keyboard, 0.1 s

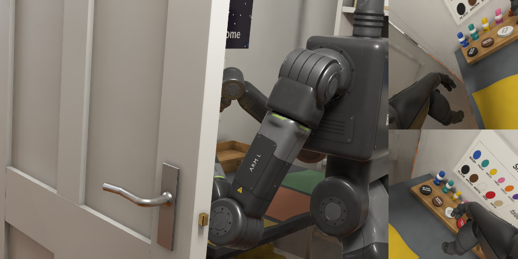R 25 405 1722, 1 100 0, -85 0 53, 65, tips 15 7 125, 24 86 126, 6 87 126, -10 40 66, -22 39 59. L -86 439 1458, 1 100 0, 85 0 -53, 57, tips 15 -11 124, 24 -83 125, 6 -83 126, -10 -40 66, -21 -39 60. Base. Camera 537, 2 20 98, 100 -8 0

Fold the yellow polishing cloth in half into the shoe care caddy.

R> d1 r1 s1 x1 L> d1 r1 B -20 -7 0.0
